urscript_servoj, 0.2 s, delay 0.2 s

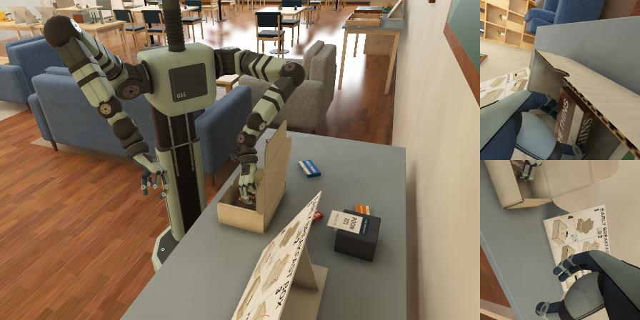R joints 152 33 -5 130 -2 21 -80, 473 -287 195, 28 -32 -91, 76 65 1, 43, tips 13 11 105, 20 67 105, 5 67 106, -8 34 55. L joints 91 24 56 109 26 42 -85, 486 42 45, 32 23 -92, -57 82 1, 50, tips 14 -7 105, 20 -71 105, 6 -70 105, -9 -36 47. Torso joints 794. Base. Camera 1265 -462 761, -74 43 -52, 53 85 -4
servoj([2.6459, 0.5802, -0.0935, 2.2720, -0.0351, 0.3649, -1.3917]) # right
rq_move(119) # right
set_thumb([0.013, 0.011, 0.105]) # right
set_index([0.020, 0.067, 0.105]) # right
set_middle([0.005, 0.067, 0.106]) # right
set_ring([-0.008, 0.034, 0.055]) # right
servoj([1.5924, 0.4158, 0.9759, 1.9017, 0.4577, 0.7292, -1.4875]) # left
rq_move(96) # left
set_thumb([0.014, -0.007, 0.105]) # left
set_index([0.020, -0.071, 0.105]) # left
set_middle([0.006, -0.070, 0.105]) # left
set_ring([-0.009, -0.036, 0.047]) # left
set_torso([0.794])
set_base([0.000, 0.000, 0.0000])

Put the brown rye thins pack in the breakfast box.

set_thumb([0.013, 0.012, 0.105]) # right
set_middle([0.005, 0.068, 0.105]) # right
set_ring([-0.008, 0.034, 0.056]) # right
servoj([1.5393, 0.3893, 0.9324, 1.8447, 0.3703, 0.7455, -1.5343]) # left
rq_move(142) # left
set_thumb([0.014, -0.017, 0.104]) # left
set_index([0.020, -0.067, 0.105]) # left
set_middle([0.006, -0.065, 0.104]) # left
set_base([0.000, 0.000, 0.0001])
